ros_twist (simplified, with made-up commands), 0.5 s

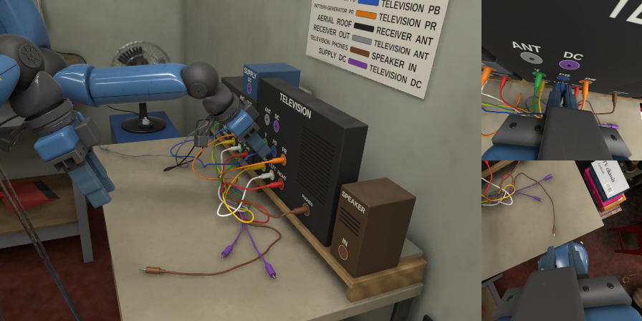R 257 -139 980, 41 -11 -91, -26 -96 0, 27. L 618 23 942, 66 -1 -75, -1 -100 0, 11. Base. Camera 235 -730 1308, 36 83 -43, 92 -38 5

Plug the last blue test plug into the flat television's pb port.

right_twist: {linear: {x: 0.000, y: 0.000, z: 0.000}, angular: {x: 0.00, y: 0.00, z: 0.00}}
right_gripper: {position: 0.027}
left_twist: {linear: {x: 0.043, y: -0.001, z: 0.003}, angular: {x: 0.00, y: -0.01, z: 0.00}}
left_gripper: {position: 0.000}
cmd_vel: {linear: {x: -0.001, y: 0.000}, angular: {z: 0.001}}
